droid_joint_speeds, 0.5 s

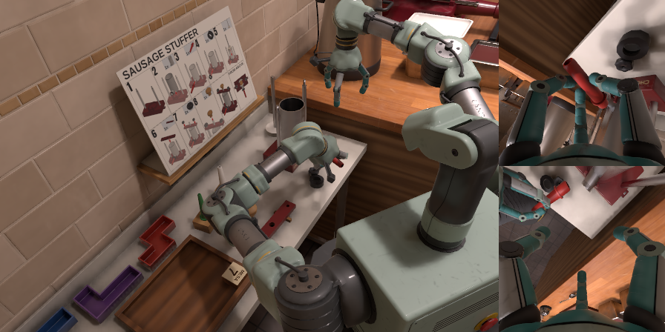R joints 112 20 -107 46 152 -120 114, 639 -223 264, 0 0 -100, 67 -74 0, 104, tips 0 -60 147, 52 30 147, -52 30 147. L joints 70 10 -72 96 78 -79 26, 549 -143 107, 35 -57 -75, -9 77 -63, 19, tips 0 21 146, 13 -10 144, -11 -10 144. Torso joints 361. Base. Camera -218 365 921, 70 -22 -68, -38 -92 -10

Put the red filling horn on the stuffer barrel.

[0.00, 0.00, 0.00, 0.00, 0.00, 0.00, 0.00, 0.26, 0.000, 0.000, 0.000, 0.000, 0.000, 0.000, 0.000, 0.000, 0.000, -0.35, -0.21, 0.12, -0.19, -0.86, 0.33, 0.39, 0.97, 0.000, 0.000, 0.000, 0.000, 0.000, 0.000, 0.000, 0.000, 0.000, 0.000, 0.000, 0.000, 0.000]
